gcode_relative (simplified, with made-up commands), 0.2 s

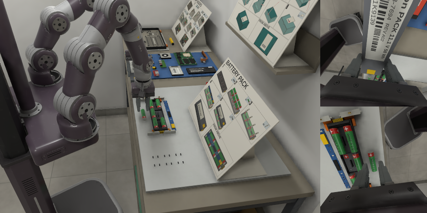R 371 -100 62, 0 1 -100, -91 41 0, 28. L 472 133 87, -15 -31 -94, 90 -43 0, 59. Base. Camera -115 -884 781, 47 64 -61, 82 -57 4

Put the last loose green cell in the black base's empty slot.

T1 G91 G1 X0.8 Y0.1 Z-11.2
T2 G91 G1 X0.0 Y0.0 Z0.0 A0.0 B0.0 C0.0 S48.8
